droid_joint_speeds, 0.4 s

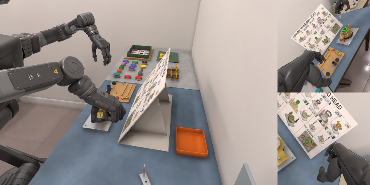R joints 128 49 -115 113 73 -62 61, 535 -191 117, 2 -5 -100, 99 14 1, 24, tips 16 19 107, 17 73 108, 6 43 75, -9 40 65, -22 39 59. L joints 92 76 -60 121 94 -75 11, 434 274 162, 0 0 -100, -81 58 0, 61, tips 15 -9 124, 24 -85 126, 6 -85 125, -10 -40 66, -21 -40 59. Torso joints 193. Base. Camera 619 -703 533, 2 87 -50, 100 -1 3

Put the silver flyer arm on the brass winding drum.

[-0.20, 0.19, -0.11, -0.59, 0.23, 0.50, -1.10, 0.76, 0.000, -0.005, 0.000, 0.001, -0.003, 0.002, 0.000, 0.000, -0.003, 0.000, 0.000, 0.000, 0.000, 0.000, 0.000, 0.00, 0.00, 0.00, 0.00, 0.00, 0.00, 0.00, 0.37, 0.000, 0.000, 0.000, 0.000, 0.000, 0.000, 0.000, 0.000, 0.000, 0.000, 0.000, 0.000, 0.000, 0.000, 0.000, 0.001, 0.000, 0.000, 0.000]
